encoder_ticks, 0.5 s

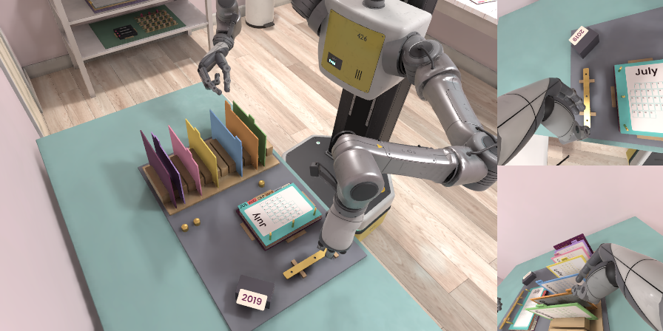R joints 128 75 -123 130 -149 25 -7, 570 -107 178, 20 85 -48, 95 -29 -13, 0, tips 17 38 134, 17 62 135, 7 47 80, -11 44 71. L joints 65 69 -46 92 86 -103 61, 634 401 95, -51 -23 -83, -75 -36 56, 32, tips 15 -27 134, 25 -75 135, 7 -75 135, -11 -44 71. Torso joints 521. Base. Camera 1092 632 853, -43 -51 -75, -77 64 1
3506,2899,653,3529,356,2329,1970,0,17,38,134,17,62,135,7,47,80,-11,44,71,2789,2828,1529,3096,3027,872,2739,32,15,-27,134,25,-75,135,7,-75,135,-11,-44,71,521,0,0,2048

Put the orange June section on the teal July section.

3401,2934,699,3503,311,2263,1790,1,17,38,134,17,62,135,7,47,80,-11,44,72,2788,2829,1529,3097,3027,872,2739,32,14,-26,134,25,-75,135,7,-75,135,-11,-44,71,521,0,0,2048
